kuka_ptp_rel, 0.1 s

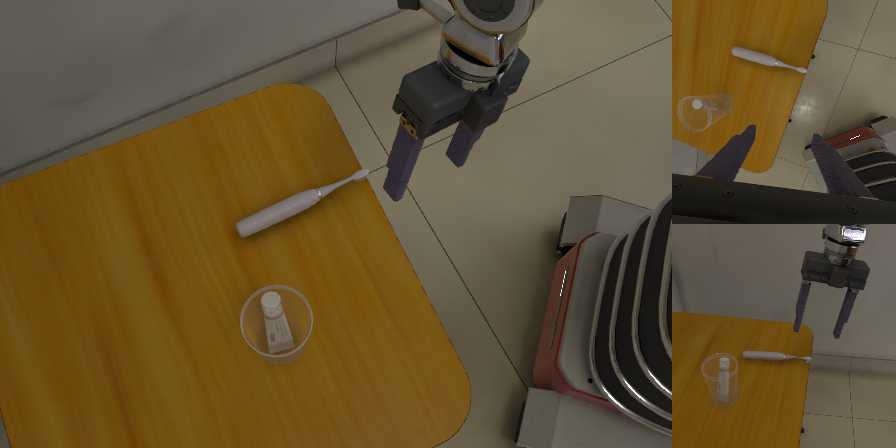R joints -1 49 97 22 33 20, 613 71 670, 4 21 -98, -61 -77 -19, 84. Camera 631 436 1388, 8 -35 -93, -95 -31 4

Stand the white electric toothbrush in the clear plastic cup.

PTP_REL {A1 0.87, A2 1.59, A3 -1.34, A4 4.31, A5 0.02, A6 2.07}
GRIP(74.8)
